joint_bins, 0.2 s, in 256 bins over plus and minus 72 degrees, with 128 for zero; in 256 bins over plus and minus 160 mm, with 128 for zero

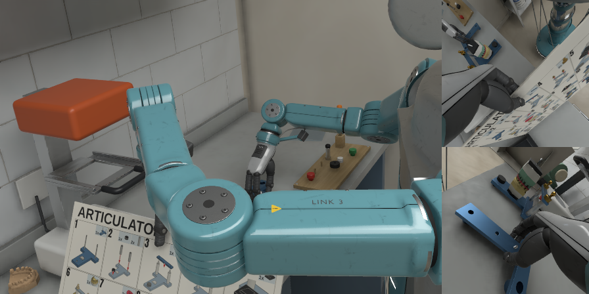R joints 25 54 -7 72 88 -83 -73, 441 -454 933, -1 0 -100, 47 89 -1, 30, tips 15 25 124, 24 69 125, 7 70 125. L joints 94 15 -75 78 86 -100 -48, 502 88 1144, 25 51 -82, 25 79 57, 0, tips 17 -40 124, 25 -52 126, 9 -52 125. Torso joints 385. Base. Camera 186 762 1600, 26 -89 -38, -97 -24 -11

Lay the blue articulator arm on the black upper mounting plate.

128 128 128 128 128 128 128 37 129 135 126 128 124 127 127 123 127 128 128 128 128 128 128 128 0 128 128 128 128 128 128 128 128 128 128 128 128 128
